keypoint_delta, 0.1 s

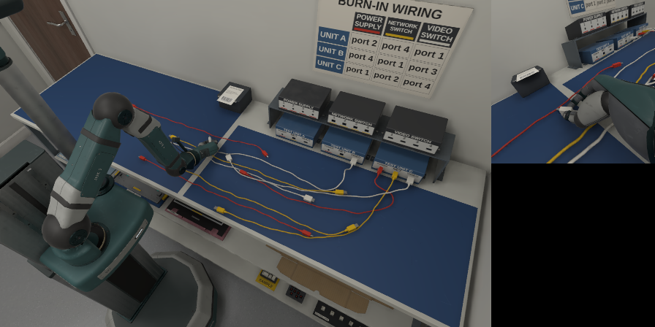R -246 942 869, -9 52 85, 99 0 10, 0, tips 16 38 123, 17 58 125, 7 45 63. Base. Camera 1819, -8 78 62, 100 10 0

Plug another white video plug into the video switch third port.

R500501500500499500500499500t502512496i502486495m500500500 B500500500
